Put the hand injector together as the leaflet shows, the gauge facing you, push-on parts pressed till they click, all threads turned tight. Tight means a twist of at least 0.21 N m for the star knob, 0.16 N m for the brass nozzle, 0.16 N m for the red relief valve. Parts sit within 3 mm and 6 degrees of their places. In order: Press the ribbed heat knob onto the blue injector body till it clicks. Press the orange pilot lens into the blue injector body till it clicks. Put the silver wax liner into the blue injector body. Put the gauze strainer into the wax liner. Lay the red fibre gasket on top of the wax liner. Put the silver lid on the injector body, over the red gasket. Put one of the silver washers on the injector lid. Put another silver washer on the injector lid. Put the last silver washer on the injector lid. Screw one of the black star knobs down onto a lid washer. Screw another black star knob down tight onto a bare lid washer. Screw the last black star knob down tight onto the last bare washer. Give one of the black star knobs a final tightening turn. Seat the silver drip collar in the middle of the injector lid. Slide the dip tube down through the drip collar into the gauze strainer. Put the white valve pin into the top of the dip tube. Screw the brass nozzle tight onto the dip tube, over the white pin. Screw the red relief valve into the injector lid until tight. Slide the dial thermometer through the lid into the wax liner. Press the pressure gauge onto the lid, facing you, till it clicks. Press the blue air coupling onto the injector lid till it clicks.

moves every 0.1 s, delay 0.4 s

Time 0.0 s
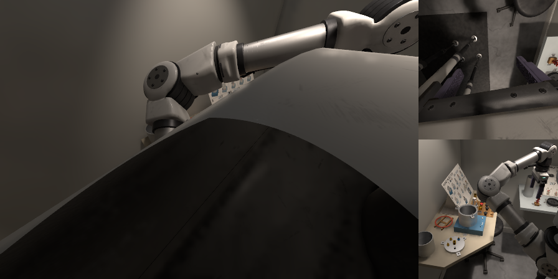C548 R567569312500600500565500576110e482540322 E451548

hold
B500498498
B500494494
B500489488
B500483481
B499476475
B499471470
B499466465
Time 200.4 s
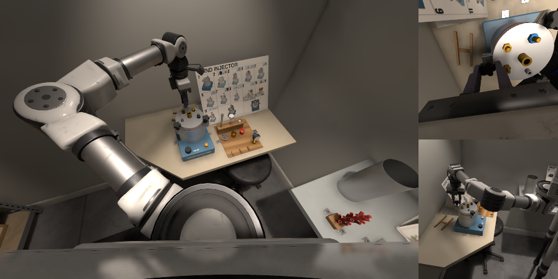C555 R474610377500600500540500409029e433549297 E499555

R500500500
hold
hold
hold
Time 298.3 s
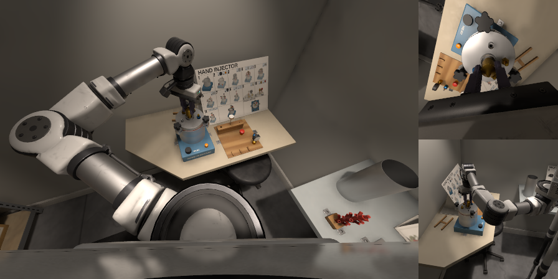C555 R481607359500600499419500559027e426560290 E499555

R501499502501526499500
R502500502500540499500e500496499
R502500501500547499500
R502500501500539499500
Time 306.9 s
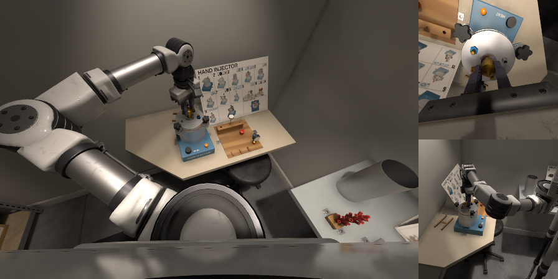C555 R481607360500600499421500438027e427552288 E499555

R500500502500521500500
R500500502500520499500
R500500502500520499500
R500500502501526500500
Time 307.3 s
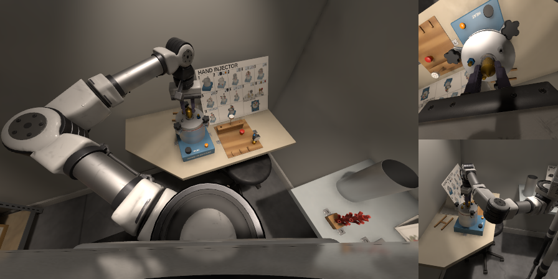C555 R481607360500600499400500493027e426556289 E499555

R501500502501540499500
R501500502501553499500
R501500502501559499500
R501500502500561499500e499504500
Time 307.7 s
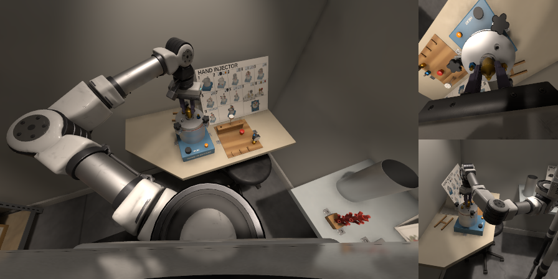C555 R481607360500600499404500529027e426558290 E499555

R501500502500561499500e500496499
R501500502500561499500
R501500502500560499500
R501500502500560499500
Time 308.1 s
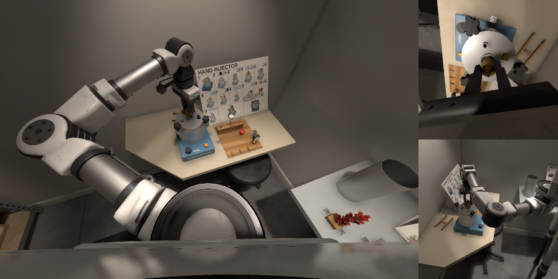C555 R481607360500600500455500589027e425561290 E499555

R501500502500560500500e501495500
R501500502500555500500
R501500501500541500500
R501500501500528500500
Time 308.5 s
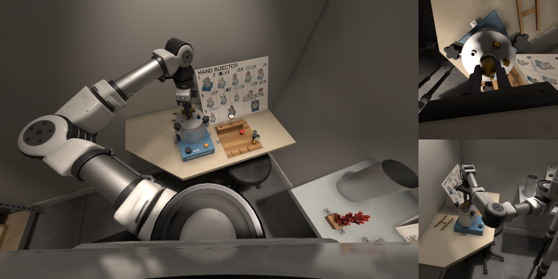C555 R481607360500600500526500597027e425563290 E499555

R501500501500521500500
R501500501500520500500
R501500501500520500500
R501500501500526500500
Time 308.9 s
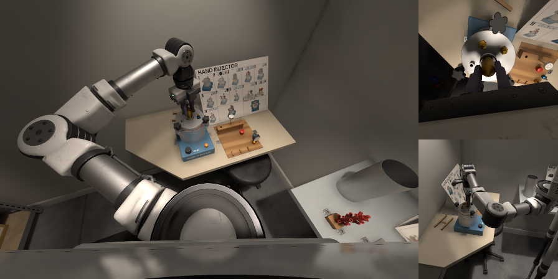C555 R481607360500600500576500565027e425562290 E499555

R501500501500541500500e501491499
R501500501500554500500
R501500501500559500500e501498501
R501500501500551500500
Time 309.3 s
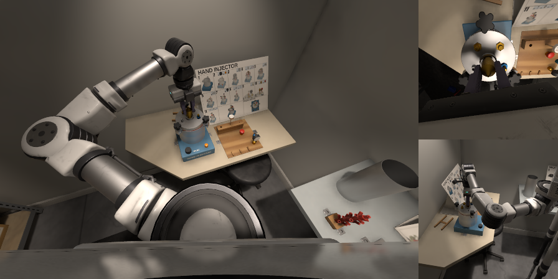C555 R481607360500600500594500534027e425563291 E499555

R501500501500530500500
R501500501500511500500
hold
hold
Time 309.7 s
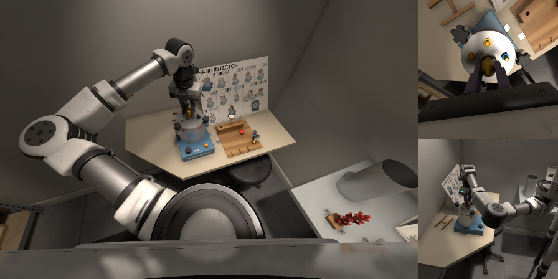C555 R481607360500600500593500463027e425562290 E499555

R500500500
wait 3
R500500500500500500510
R500500500500500500506
hold
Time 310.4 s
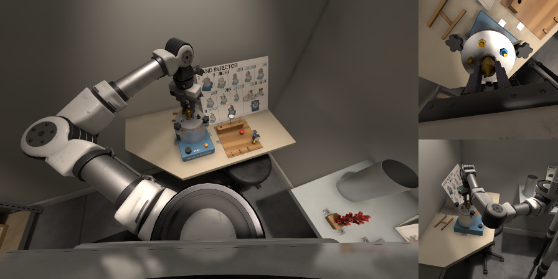C555 R481607360500600500591500460027e425563290 E499555

hold
R500500500500495500500
R501500501500475500500
R501500501500454500500
R501500500500443500500
R500499500500441500500
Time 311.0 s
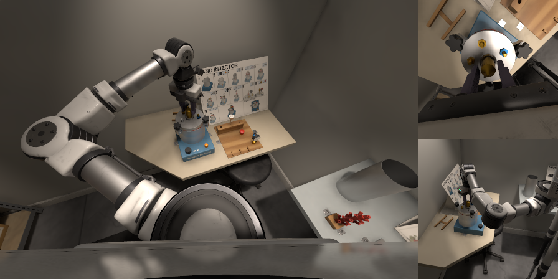C555 R481607360500600500592500460033e425563290 E499555

R500500500500440500500
R500500500500440500500
R500500500500440500500
R500500500500440500500
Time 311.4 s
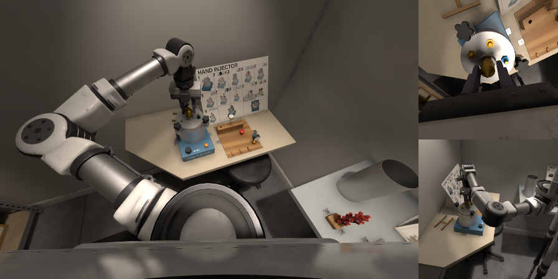C555 R481607360500600500598500521033e426559290 E499555

R499500500500440500500
R500500499501440500500
R500500499500440500500
R501500500500441500500
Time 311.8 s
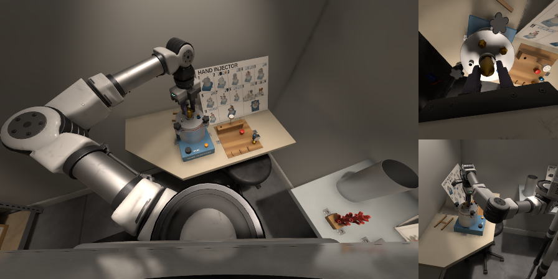C555 R481607360500600500541500591033e426553289 E499555

R500500501500441500500e503488498
R500500500500440500500e500498499
R500499500500440500500
R500500500500440500500e499505501
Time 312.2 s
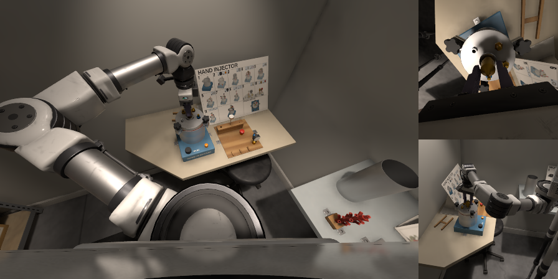C555 R481607360500600500459500591033e428547287 E499555

R500500500500440501500e499502500
R500501500500440501500e499502500
R500500500500440501500e500500500
R501500500500440500500
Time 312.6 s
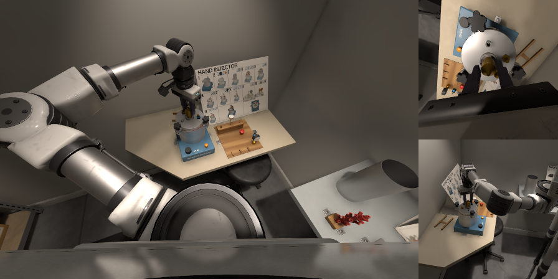C555 R481607360500600500405500531033e428545287 E499555

R500500500500441500500e499502499
R500499500500441501500e499502500
R500500500500440501500
R500500500500445500500e499502500
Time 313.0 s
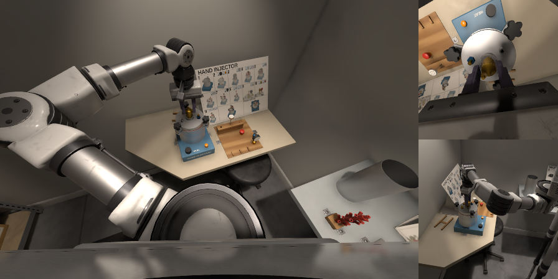C555 R481607360500600499413500450033e428546287 E499555

R500500499500465500500e497509501
hold
R500500500
hold
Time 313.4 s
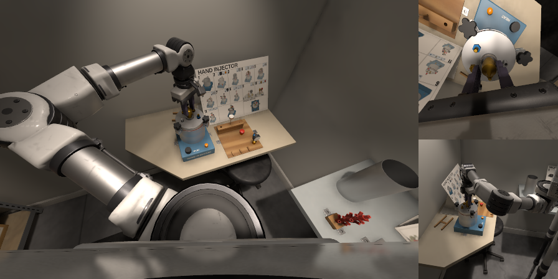C555 R481607360500600499476500403033e428545287 E499555

R500500500500500500467
hold
hold
hold
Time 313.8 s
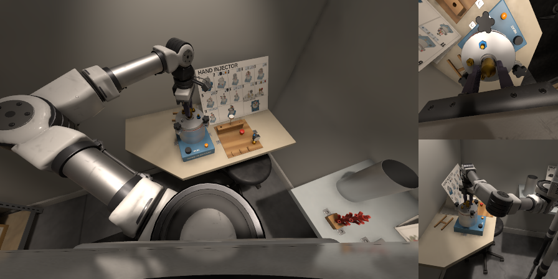C555 R481607360500600499488499401033e427548287 E499555

hold
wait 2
R500500501500515500500
R500500501500537500500
R500500501501554500500
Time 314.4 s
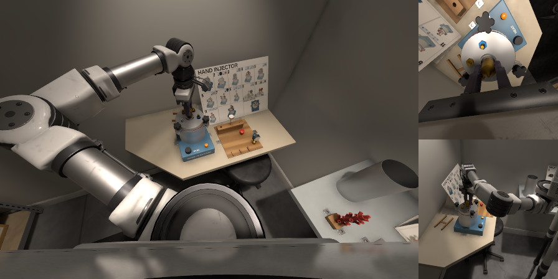C555 R481607360500600499488499401027e427548287 E499555

R500500501501559500500
R500500501500551500500
R500500501500536499500
R500500501500525499500
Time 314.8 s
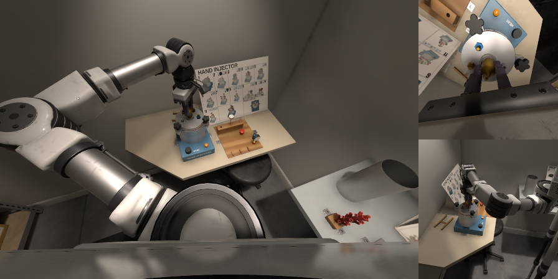C555 R481607359500600499440499420027e427551288 E499555

R500500501500521499500
R500500501501520500500
R501500502501520500500
R501500502500530499500e499511503
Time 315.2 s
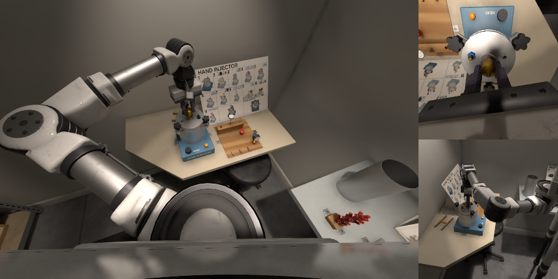C555 R481607359500600499411500455027e426554289 E499555

R500500502500545499500
R500500502500556499500
R501500502501560499500
R501500502500560499500
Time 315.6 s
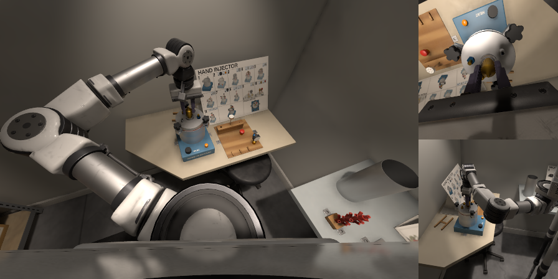C555 R481607359500600499400500493027e426557289 E499555

R501500501500560499500e500504501
R501500501500561499500e500497499
R501500501500561499500
R502500501500561499500
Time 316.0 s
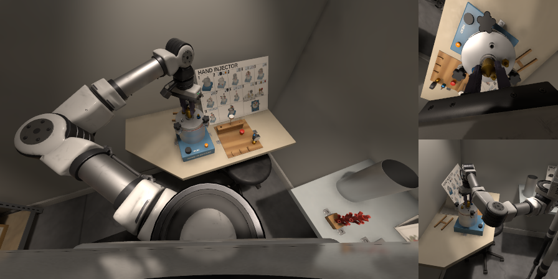C555 R481607359500600499420500560027e425561290 E499555

R502500501500560499500e500507502
R502500500499551499500e500496499
R502500500499536499500e501491499
R502500500499525499500
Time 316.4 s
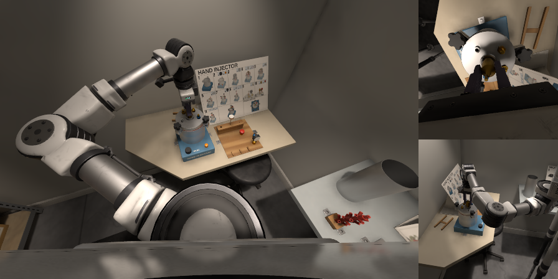C555 R481607360499600500491500600027e425562290 E499555

R502500500499521499500
R501500500499520499500
R501500500500520500500
R501500500500520500500
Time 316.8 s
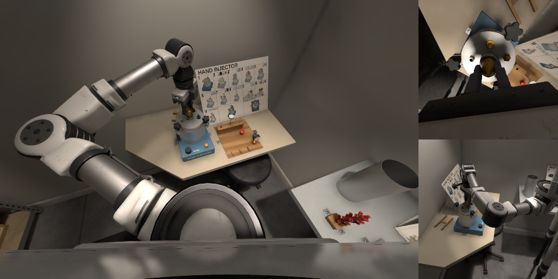C555 R481607360500600500545500589027e425561290 E499555

R501500500500521500500
R501500500500521500500
R501500500500520500500
R501500499499520500500
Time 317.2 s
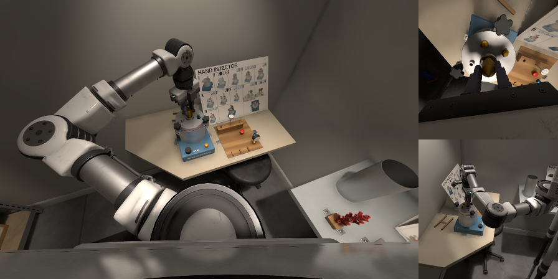C555 R481607360500600500568500573027e425562290 E499555

R501500499499520500500e500496499
R501500499500530500500e501489498
R501500499500544500500
R501500499499556500500
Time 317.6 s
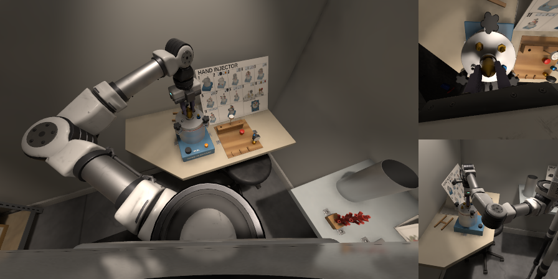C555 R481607360500600500586500551027e425564290 E499555

R500500500500489500500
hold
hold
hold
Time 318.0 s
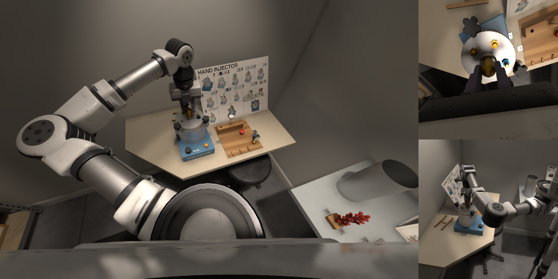C555 R481607360500600500600500492027e425562290 E499555

hold
R500500501501505500500
R500500501501510500500
R500500501501513500500
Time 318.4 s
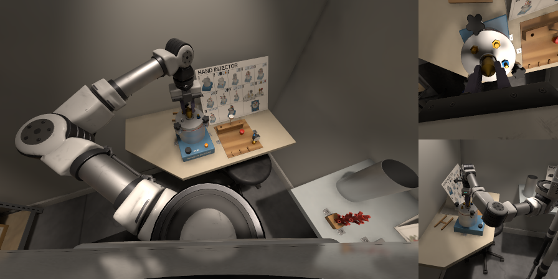C555 R481607360500600500596500528027e425561290 E499555

R500500501500513500500
R500500501500513500500
R500500501501512500500
R500500501501508500500
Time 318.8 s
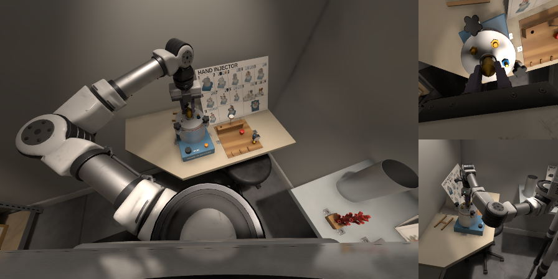C555 R481607360500600500599500516027e425561290 E499555

hold
hold
R500500501500506500500
R500500501500510500500
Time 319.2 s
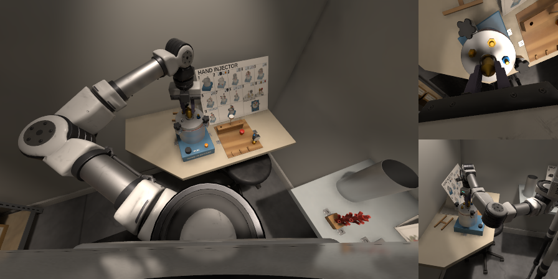C555 R481607360500600500600500503027e425562290 E499555

R500500501500512500500
R500500501500512500500
hold
R500500500500504500500
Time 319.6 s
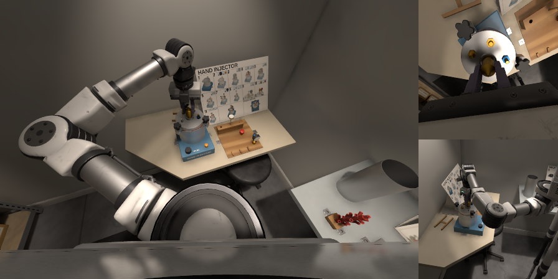C555 R481607360500600500600500495027e425562290 E499555

hold
hold
R500500500500505500500
R500500500500509500500
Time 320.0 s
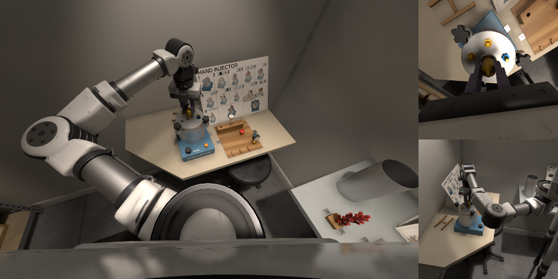C555 R481607360500600500599500486026e425563290 E499555

R500500500500508500500
hold
hold
R500500500500501500510
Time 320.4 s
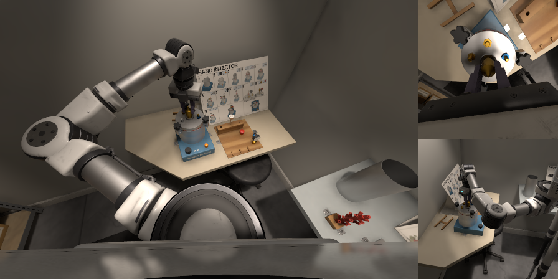C555 R481607360500600500598500479026e425563290 E499555

R500500500500501500508
hold
hold
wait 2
R500497500
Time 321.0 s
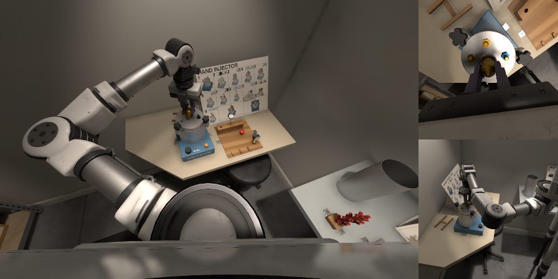C555 R481607360500600500598500478026e425563291 E499555

R500484500
R500471500e503478498
R504468500500495500500e506467498
R508474501500487500500e508469500
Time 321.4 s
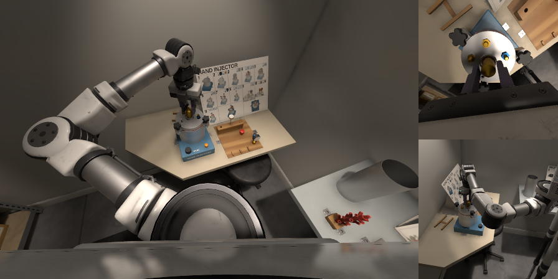C555 R481607360500600500597500477034e425563290 E499555

R517485503500474500500
R525495503500462500500
R533504504500451500500e514489517
R537511504501444500500e516492520
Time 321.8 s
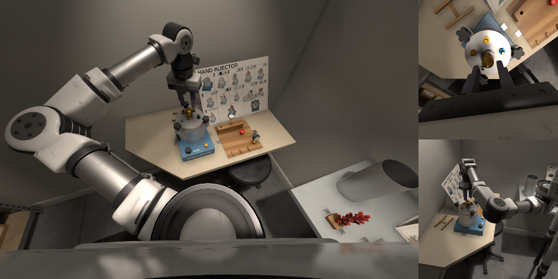C555 R483595360500600500599500489034e427553290 E499555

R538516505501441500500e518491520
R538519505500441500500e520487519
R538520504500441499500
R538521504501441499500e521494521
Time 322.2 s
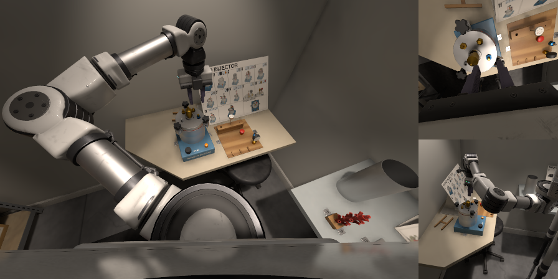C555 R494596362500600500589500546034e433548297 E499555

R538521504501441500500e519509525
R538521505501441500500e521513527
R538522505500441500500e524508525
R538522505501441500500
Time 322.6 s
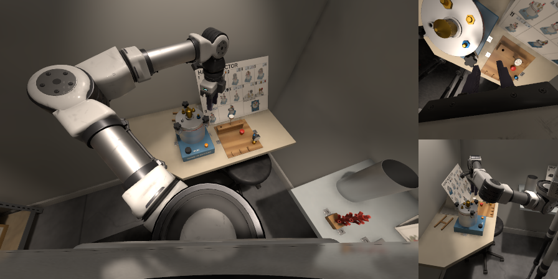C555 R510604364499600500526500597034e442543305 E499555

R538524505501440500500
R538527504501440500500
R538533504500441499500
R536538504501444499500
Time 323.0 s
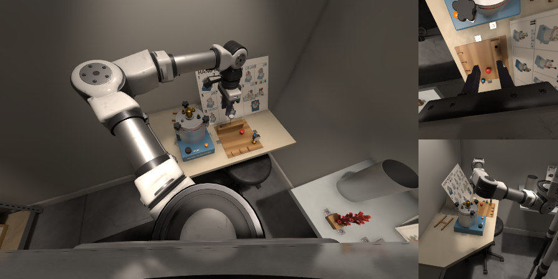C555 R525613366499600500447500585034e452546316 E499555

R531544504501451500500
R525546503501461500500
R516541502500476499500
R508532501500488499500
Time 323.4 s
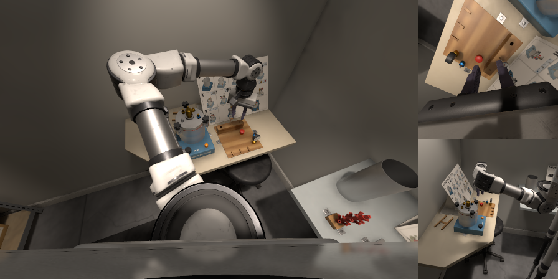C555 R542628368500600500401500511034e465547324 E499555

R502518500
hold
hold
hold
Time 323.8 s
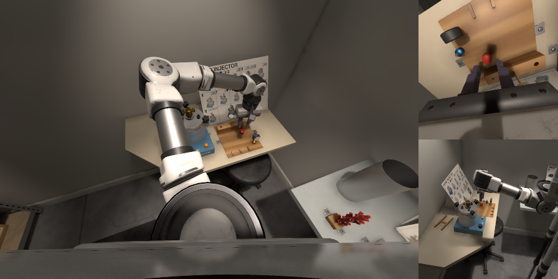C555 R548643369500600499402500480034e472553330 E499555

hold
R500510501
R500519501
R500523501
R500518500
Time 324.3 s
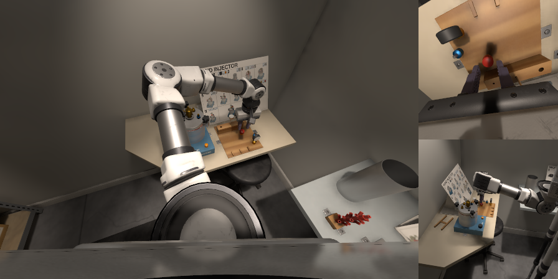C555 R548644369500600499402500480034e472554330 E499555

R500511500
R500504500501499500500
hold
R500500499500500500500
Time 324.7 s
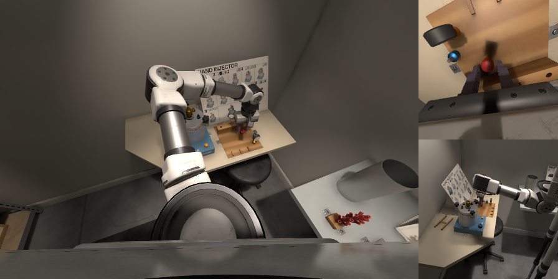C555 R548652369500600499402500480034e473558331 E499555

hold
R500500500
hold
R500500500500500500466
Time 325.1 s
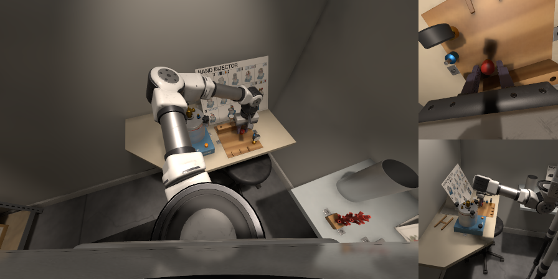C555 R548653369500600500402500480034e474559331 E499555

hold
hold
hold
hold
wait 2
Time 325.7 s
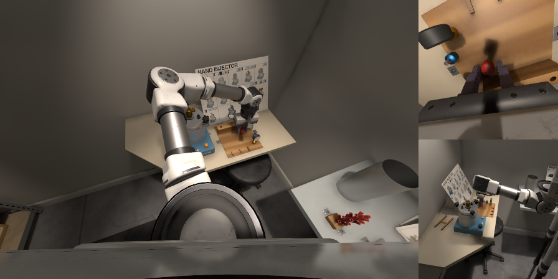C555 R548653369500600500402500480025e473559331 E499555

hold
R500483500
R500465500
R498450500500498500500
R493448500500495500500
R485450501500488500500e485475486
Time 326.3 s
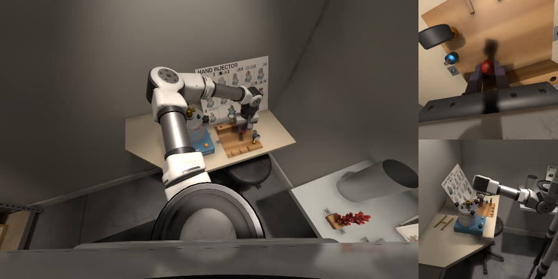C555 R548651369500600500402500480024e473558331 E499555

R476455500500480500500e476487485
R465460500499472501500e467498483
R456465501499465501500e463502480
R450471502500460500500e461505477
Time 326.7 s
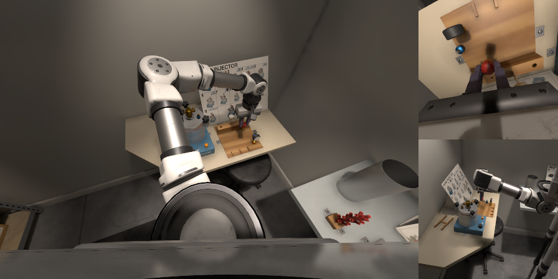C555 R545631369500600500404500472024e469547326 E499555

R447476502500457500500e463498473
R445479502500456500500e466497472
R444481501500455501500e469498472
R444483501500455501500e472497471
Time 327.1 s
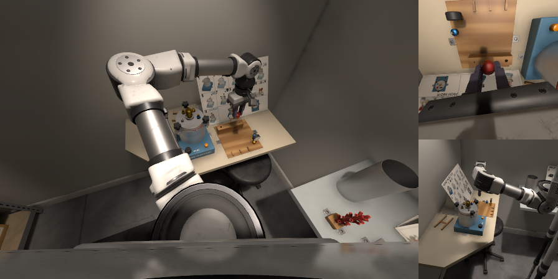C555 R529616369500600500426500432024e455547318 E499555

R445484502499455500500
R448486502500458500500
R454491501500463500500e481503478
R465498501500472501500e484511486
